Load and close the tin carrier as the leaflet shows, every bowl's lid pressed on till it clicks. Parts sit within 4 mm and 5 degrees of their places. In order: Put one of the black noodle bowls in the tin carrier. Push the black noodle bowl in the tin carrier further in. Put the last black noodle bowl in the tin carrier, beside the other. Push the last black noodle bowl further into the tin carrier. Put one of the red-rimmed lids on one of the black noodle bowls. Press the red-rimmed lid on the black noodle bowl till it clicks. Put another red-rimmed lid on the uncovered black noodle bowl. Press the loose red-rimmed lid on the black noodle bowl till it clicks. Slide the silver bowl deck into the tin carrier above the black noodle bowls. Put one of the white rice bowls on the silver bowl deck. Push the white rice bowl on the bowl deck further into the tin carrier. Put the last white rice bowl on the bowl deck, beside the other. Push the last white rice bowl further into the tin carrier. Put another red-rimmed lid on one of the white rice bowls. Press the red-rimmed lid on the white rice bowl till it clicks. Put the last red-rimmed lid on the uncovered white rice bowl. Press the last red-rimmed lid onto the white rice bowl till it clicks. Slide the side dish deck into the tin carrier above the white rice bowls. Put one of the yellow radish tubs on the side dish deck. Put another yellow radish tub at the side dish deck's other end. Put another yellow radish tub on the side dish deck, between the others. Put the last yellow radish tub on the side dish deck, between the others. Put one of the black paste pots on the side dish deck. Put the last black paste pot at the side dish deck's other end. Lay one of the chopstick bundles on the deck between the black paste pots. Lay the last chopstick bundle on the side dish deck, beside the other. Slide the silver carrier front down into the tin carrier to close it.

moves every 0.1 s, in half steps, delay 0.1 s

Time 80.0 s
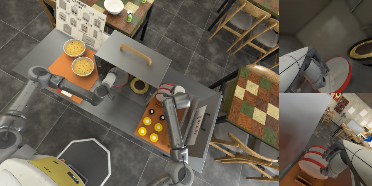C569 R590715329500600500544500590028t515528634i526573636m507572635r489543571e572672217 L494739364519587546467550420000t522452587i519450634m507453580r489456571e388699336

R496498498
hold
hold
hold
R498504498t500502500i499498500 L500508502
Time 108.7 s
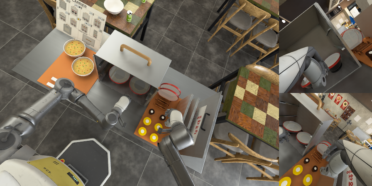C569 R570691284500600500528500596028t515529634i526573635m507573635r489544571e581643171 L519736322525587543456550425000t522452587i519448635m507453580r489456571e418710326

hold
Rt500499501i500502501
Rt498491502i500511503m500506501r500499505
Rt496478502i500521502m500519502r499501526
Rt495468499i499532499m500528502r498529554
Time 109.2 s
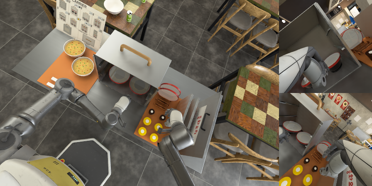C569 R570691284500600500528500596039t514523636i526580638m507577636r489543575e581643171 L519737322525587543456550425000t522452587i519448635m507453580r489456571e419710326

Rt496471497i499528497m500530499r498559553
Rm500522498r500559530
Rr501537506
Rm500504499r501519498
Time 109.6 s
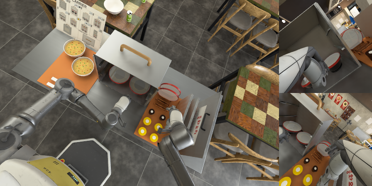C569 R570691284500600500528500596104t509491633i525612635m507611636r488600633e581643171 L519737322525587543456550425000t522452587i519448635m507453580r489456571e419710326

hold
Lt500500502i499497501m500500501
Lt498500516i499482504m499499512r500501505
Lt494517539i501461504m498489533r499500525
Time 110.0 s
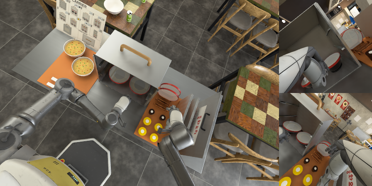C569 R570691284500600500528500596104t509490633i525612635m507613635r488613631e581643171 L519737322525587543456550425000t522452588i518446635m507453581r489457572e419710326

Lt488546543i502450500m499459549r498472553
Lt489553528i505458497m500444541r498443553
Li506474496m501454519r500434530
Lt497518499i504487497m501476503
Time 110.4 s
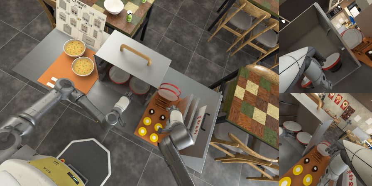C569 R570691284500600500528500596104t509490633i525612635m507613635r488613631e581643171 L519737322525587543456550425082t510499635i522396637m505407635r487417631e419710326

Lm501487499r501481498
hold
Lt500502500
B497498500
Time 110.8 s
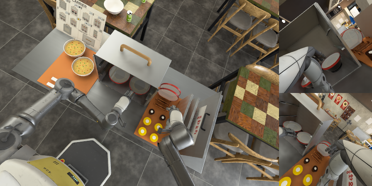C569 R570691284500600500528500596104t509490633i525612635m507613635r488613631e581643171 L519737322525587543456550425104t509509633i524388635m506388635r488387631e419710326

B486493500
R496496496 B472486501
B460480503
B452476503
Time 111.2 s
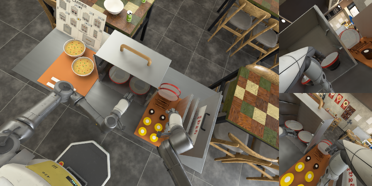C569 R568691277500600499528500596104t509490633i525612635m507613635r488613631e579643165 L517737315525587543456550425104t509510633i524388635m507388635r488387631e417710320

B449475503
B453477503
B462481503
B475487501
